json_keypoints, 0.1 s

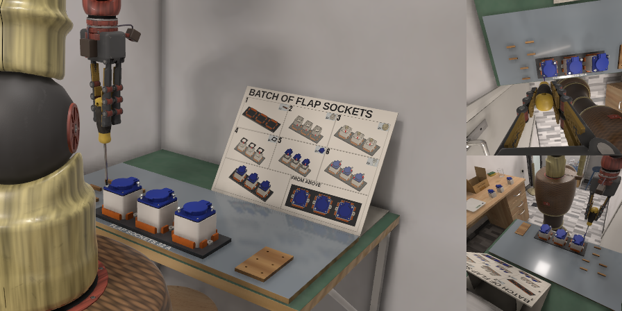R 504 381 252, 0 0 -100, -7 -100 0, 31. Camera -309 -507 559, 79 53 -31, 57 -82 5
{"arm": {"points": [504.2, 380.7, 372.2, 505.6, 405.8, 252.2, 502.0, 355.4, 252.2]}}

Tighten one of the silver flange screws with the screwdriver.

{"arm": {"points": [504.7, 380.4, 367.5, 509.3, 400.4, 247.4, 499.1, 360.1, 247.5]}}
